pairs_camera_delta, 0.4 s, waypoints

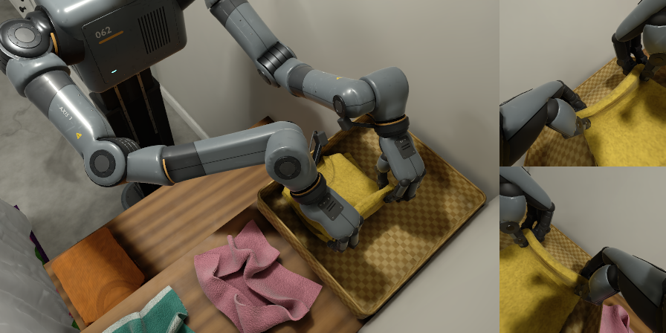R 176 129 781, 13 53 84, 74 52 -44, 3, tips 18 37 123, 24 56 125, 6 56 125, -13 49 121. L 289 54 829, -2 63 77, -52 -67 53, 3, tips 18 -38 123, 24 -57 125, 6 -58 125, -13 -51 121. Base. Camera 2010, 2 -49 -87

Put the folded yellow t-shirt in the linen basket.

R: position x=+17 y=+28 z=+6 rotation rx=+0.9 ry=-0.8 rz=+0.9 grip=-3 thumb thumb_x=+2 thumb_y=+22 thumb_z=-9 index index_x=-1 index_y=-14 index_z=-6 middle middle_x=+0 middle_y=-7 middle_z=-3 ring ring_x=+0 ring_y=+0 ring_z=+0 | L: position x=+17 y=+27 z=+5 rotation rx=+1.2 ry=-0.6 rz=+0.2 grip=-3 thumb thumb_x=+1 thumb_y=-19 thumb_z=-8 index index_x=-1 index_y=+15 index_z=-6 middle middle_x=+0 middle_y=+7 middle_z=-3 ring ring_x=+0 ring_y=+0 ring_z=+0 | base forward=+0 left=+0 turn_left=+0.0
